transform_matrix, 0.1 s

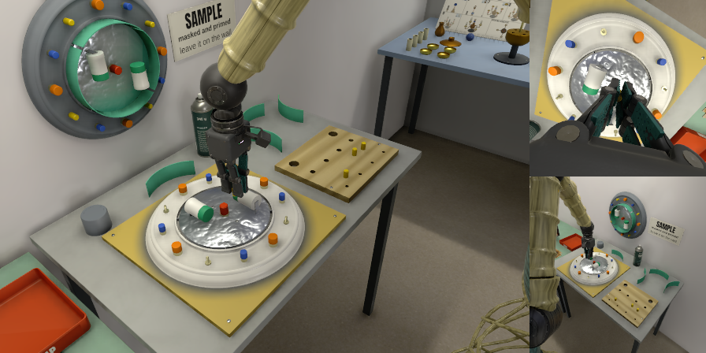R 725 -219 138, -2 0 -100, 43 90 -1, 6. Base. Camera 577 495 691, 9 -80 -59, -100 -9 -3
matrix: -0.901 0.433 -0.015 0.725 0.433 0.901 -0.005 -0.219 0.012 -0.011 -1.000 0.138; gripper: 0.006
base: 0.000 0.000 0.000

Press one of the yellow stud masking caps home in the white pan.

matrix: -0.901 0.433 -0.012 0.746 0.433 0.901 0.000 -0.170 0.011 -0.005 -1.000 0.132; gripper: 0.000
